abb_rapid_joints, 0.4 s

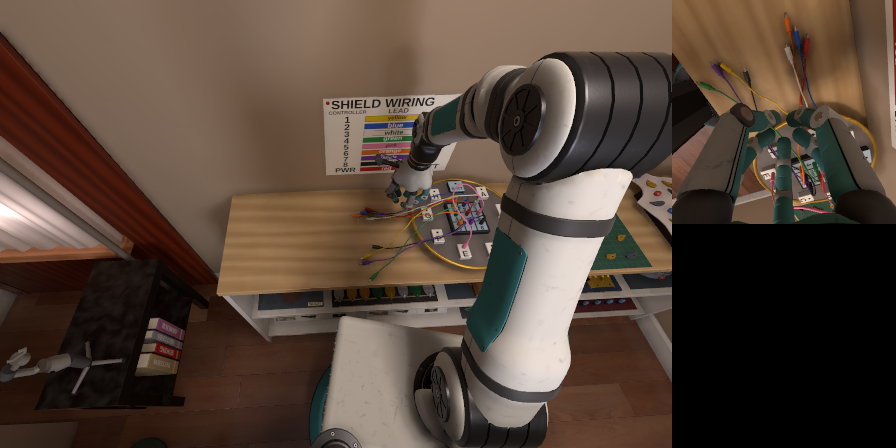R joints -9 25 111 5 42 70, 554 91 183, 2 6 -100, 43 -90 -4, 22, tips 0 -20 146, 17 -6 146, 11 15 146, -11 15 146, -18 -6 146. Torso joints 732. Base. Camera 11 199 864, 53 9 -85, 16 -99 0
MoveAbsJ [-8.7,25.5,111.1,4.8,41.8,69.6], vmax, fine, tool0;
g_MoveTo 22.3;
Set_thumb [0.0,-20.3,146.4];
Set_index [17.5,-5.7,146.0];
Set_middle [11.0,15.1,146.0];
Set_ring [-11.0,15.0,145.7];
Set_little [-17.7,-5.7,145.9];
Set_torso [732.3];
Set_base [0.0,0.0,0.0];

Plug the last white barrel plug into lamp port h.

MoveAbsJ [-9.2,41.6,101.4,15.9,38.6,68.7], vmax, fine, tool0;
g_MoveTo 25.3;
Set_thumb [0.0,-21.1,147.1];
Set_index [19.9,-6.3,147.1];
Set_middle [12.4,16.6,147.0];
Set_ring [-12.2,16.7,146.8];
Set_little [-20.2,-6.3,147.0];
Set_base [-0.1,0.1,0.0];
